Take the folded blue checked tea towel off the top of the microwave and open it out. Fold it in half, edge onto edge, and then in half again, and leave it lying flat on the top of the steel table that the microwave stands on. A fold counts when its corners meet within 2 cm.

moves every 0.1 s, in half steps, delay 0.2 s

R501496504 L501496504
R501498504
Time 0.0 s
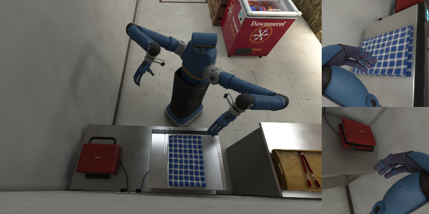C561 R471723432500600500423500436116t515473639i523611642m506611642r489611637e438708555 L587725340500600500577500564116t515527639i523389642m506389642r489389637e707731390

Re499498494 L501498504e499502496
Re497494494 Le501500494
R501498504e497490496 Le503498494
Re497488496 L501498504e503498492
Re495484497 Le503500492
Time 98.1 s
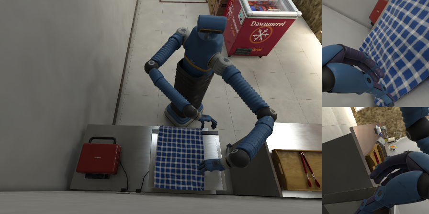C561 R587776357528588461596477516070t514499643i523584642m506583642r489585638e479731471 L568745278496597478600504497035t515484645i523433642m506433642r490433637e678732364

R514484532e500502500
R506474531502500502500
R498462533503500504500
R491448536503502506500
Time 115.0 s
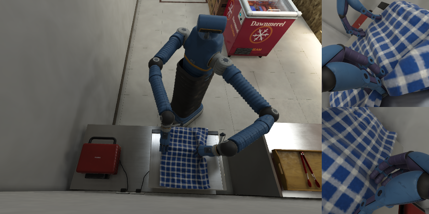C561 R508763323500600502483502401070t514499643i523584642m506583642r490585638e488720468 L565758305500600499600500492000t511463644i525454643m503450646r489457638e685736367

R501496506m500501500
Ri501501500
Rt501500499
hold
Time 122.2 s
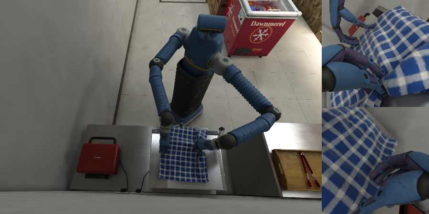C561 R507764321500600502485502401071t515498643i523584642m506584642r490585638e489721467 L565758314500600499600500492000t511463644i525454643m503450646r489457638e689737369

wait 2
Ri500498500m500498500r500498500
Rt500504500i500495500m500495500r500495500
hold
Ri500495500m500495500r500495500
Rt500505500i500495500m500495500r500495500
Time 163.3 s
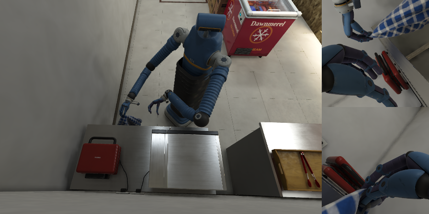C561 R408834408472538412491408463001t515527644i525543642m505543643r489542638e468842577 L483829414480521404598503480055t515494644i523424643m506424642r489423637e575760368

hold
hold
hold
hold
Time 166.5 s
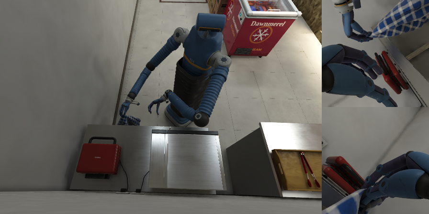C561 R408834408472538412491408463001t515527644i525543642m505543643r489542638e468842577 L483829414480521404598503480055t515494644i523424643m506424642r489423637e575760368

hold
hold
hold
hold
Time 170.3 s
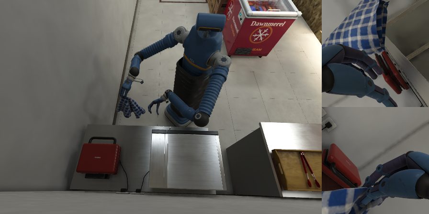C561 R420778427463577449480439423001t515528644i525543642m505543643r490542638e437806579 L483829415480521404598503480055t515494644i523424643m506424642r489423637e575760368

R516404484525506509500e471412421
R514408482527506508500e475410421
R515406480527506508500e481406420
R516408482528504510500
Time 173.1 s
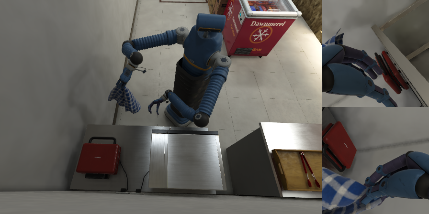C561 R426726419445584499477483404000t515528644i525543643m505543644r490542638e424743545 L483829414480521404598503480055t515494644i523424643m506424642r489423637e575761368

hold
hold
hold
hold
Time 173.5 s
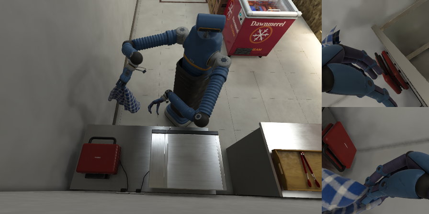C561 R426726419445584499477483404000t515528644i525543643m505543644r490542638e424743545 L483829414480521404598503480055t515494644i523424643m506424642r489423637e575761368

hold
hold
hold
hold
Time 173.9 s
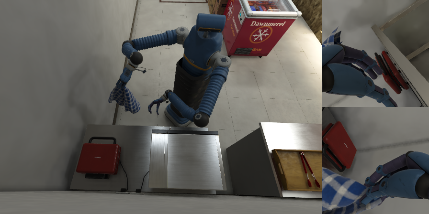C561 R426726419445584499477483404000t515528644i525543643m505543644r490542638e424743545 L483829414480521404598503480055t515494644i523424643m506424642r489423637e575761368

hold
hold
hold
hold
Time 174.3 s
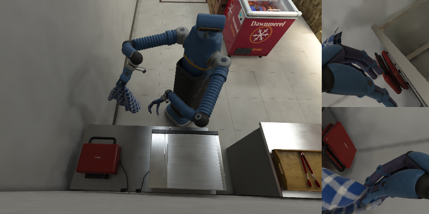C561 R426726419445584499477483404000t515528644i525543643m505543644r490542638e424743545 L483829414480521404598503480055t515494644i523424643m506424642r489423637e575761368

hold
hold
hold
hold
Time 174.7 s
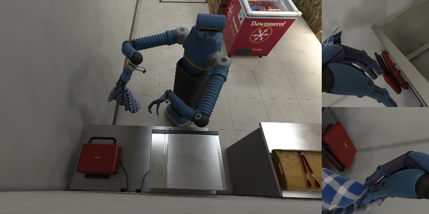C561 R426726419445584499477483404000t515528644i525543643m505543644r490542638e424743545 L483829414480521404598503480055t515494644i523424643m506424642r489423637e575761368

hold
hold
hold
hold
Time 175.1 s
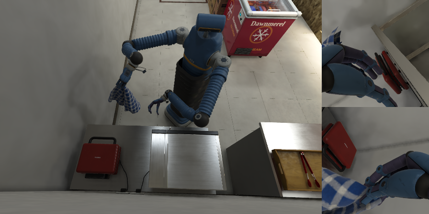C561 R426726419445584499477483404000t515528644i525543643m505543644r490542638e424743545 L483829414480521404598503480055t515494644i523424643m506424642r489423637e575761368

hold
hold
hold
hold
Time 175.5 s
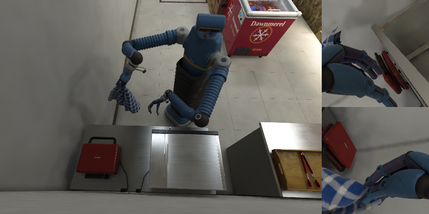C561 R426726419445584499477483404000t515528644i525543643m505543644r490542638e424743545 L483829414480521404598503480055t515494644i523424643m506424642r489423637e575761368

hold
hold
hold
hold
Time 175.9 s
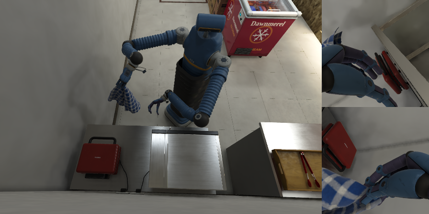C561 R426726419445584499477483404000t515528644i525543643m505543644r490542638e424743545 L483829414480521404598503480055t515494644i523424643m506424642r489423637e575761368

R503494504 L500494502i500501500
R503474510 L497480505498506500500t500496501i500504500m500504500r500503500
R502450516e495438521 L491462507496510501500i500502500m500501500r500505500e501472496
R503426520e495398535 L487444510494514501500t500486502i500507498m500504499e501454494
R502412526e500408526 L485434512494518501500t500499500i500502500m500502500r500501500e507446491
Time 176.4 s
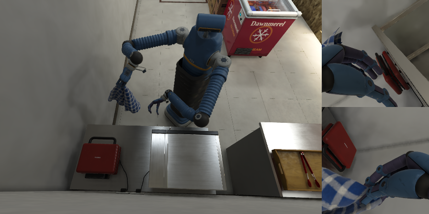C561 R426725420445584499477483404000t515528644i525543643m505543644r490542638e424742545 L483827415479521405598503479054t515493644i523425643m506424642r489423637e575760367

R503410526 L485432512494520501500t500497500i500503500m500502500r500501500e511444490
R501412524 L483432510494520501500t500504499i500499501m500501501e515448490
R501410522 L481432511496518501500m500501500e513448492
R503410524 L483432510496518501500e517448492
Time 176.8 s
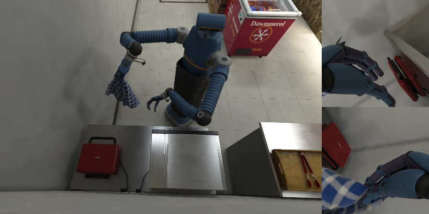C561 R426708424445583498477483404000t515528644i525543643m505543644r490542638e424723550 L479815417467517407594502467043t515487645i523429642m506428642r489427637e577748366

R503406526e506474497 L483428510492522503500e521444491
R503408526e510452501 L483426508491524505500e529444492
R503416524e515428518 L483430506489526508500e533452489
R503414522e517426520 L482428502487528512500e541454488
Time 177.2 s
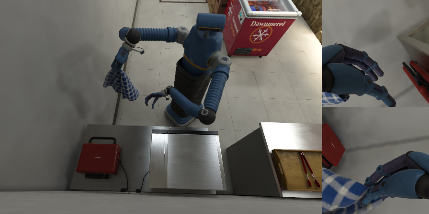C561 R426689429445584498477483404000t515528644i525543643m505543644r490542638e426714550 L474800419453512412588501453044t515488644i523429642m506429642r489428637e580736364

R503426520 L484434498486528514500e545466488
R502440516 L485442496486530516500e549476487
R500446514 L485446492486530518500e547486490
R502448514 L485448492485530520500e545494490
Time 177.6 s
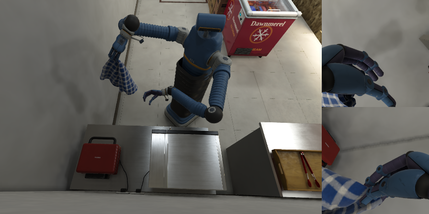C561 R426673434445584499476483404000t515528644i525543643m505543644r490542638e429700553 L469785421436501423577502436044t515488644i523429642m506429642r489428637e589726362

R504450516 L485452494485528520500e543500488
R504450516 L485450494485528520500e541498488
R502448516e513464508 L485448494485530520500e537500491
R502450516e517452520 L485448492484530518500
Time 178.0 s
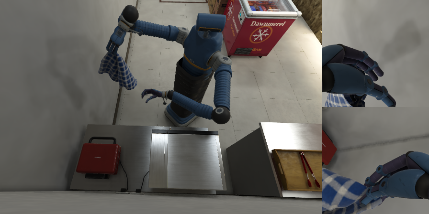C561 R426662436445584499477483404000t515528644i525543643m505543644r490542638e431694553 L465774420423483439561505421044t515488644i523429642m506429642r489428637e599724359

R500454516e520448528 L483450492486528518500
R502456516e522446527 L479448493487528520500
R500462514e522450527 L477450493485528520500
R500466512e522452525 L475450491484528518500
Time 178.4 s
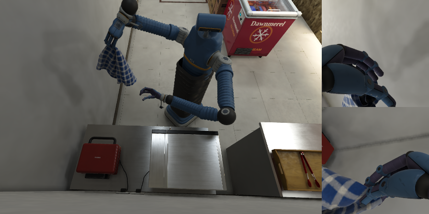C561 R426654438445584499476483404000t515528644i525543643m505543644r490542638e435683557 L461764419416468457545503411044t515488644i523429642m506429642r489428637e607723357

R499470510e519458524 L472452490484528518500
R501474510e519462522 L471452492485528520500
R501480508e519466520 L469452492485530520500
R501480510e521466519 L469450492484530518500
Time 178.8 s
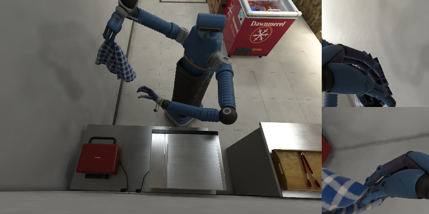C561 R426646440445584499476483404000t515528644i525543643m505543644r490542638e440672564 L455751417415451481523497403044t515488644i523429642m506429642r489428637e607721358

R501480510e525462521 L469450492484528518500
R503480508e529458522 L467450492485528520500
R507482505e544440530 L466452490485528520500
R505482507e555430537 L468452490486526518500
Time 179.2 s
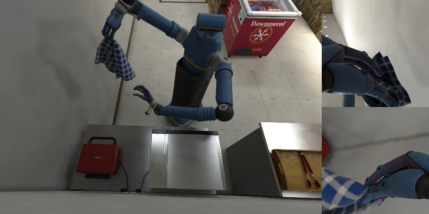C561 R426642441445584499476483404000t515528644i525543643m505543644r490542638e445663569 L448741416421439506502488401044t515488644i523429642m506429642r489428637e599714361

R501484510e542452525 L475460493490520514500
R501490508e517482508 L483470496491516511500
R500496502 L490482497
hold
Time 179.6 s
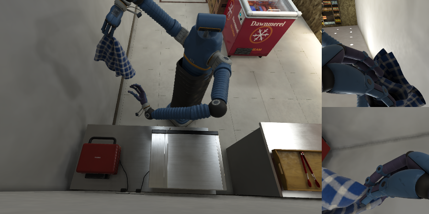C561 R426639442445583499476483404000t515528644i525543643m505543644r490542638e455650577 L442731415433431527486477404044t515488644i523429642m506429642r489428637e587709365

hold
hold
L505496503
R505494503
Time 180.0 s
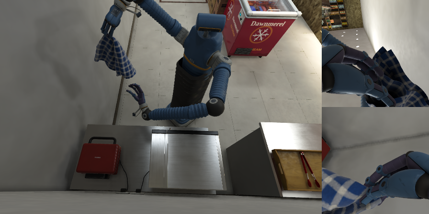C561 R425639442445584499476483404000t515528644i525543643m505543644r490542638e455650577 L441730414436430531483475405044t515488644i523429642m506429642r489428637e585709366

R505494503 L503496504
L503496504
R503496504
hold
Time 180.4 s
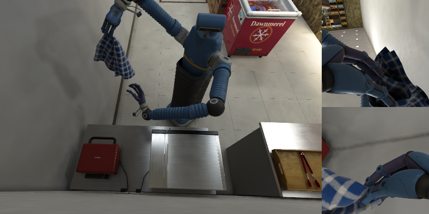C561 R426639442445584499476483404000t515528644i525543643m505543644r490542638e456650577 L441730415436430530483475405044t515488644i523429642m506429642r489428637e585709366

hold
hold
hold
E491496
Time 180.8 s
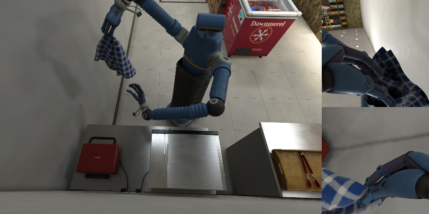C561 R426639442445584499476483404000t515528644i525543643m505543644r490542638e456650577 L441730415436430530483475405044t515488644i523429642m506429642r489428637e585709366

E467483
E435467
E406452
E393445
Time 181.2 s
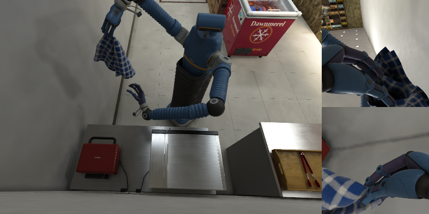C561 R426639443445584499476483404000t515528644i525543643m505543644r490542638e456650577 L441730415436430530483475405044t515488644i523429642m506429642r489428637e585709366

E400449
E427463
hold
hold
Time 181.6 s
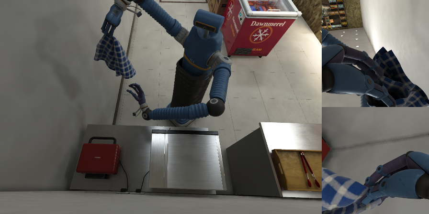C561 R426639442445584499476483404000t515528644i525543643m505543644r490542638e456650577 L441730415436430530483475405044t515488644i523429642m506429642r489428637e585709366

hold
hold
hold
hold
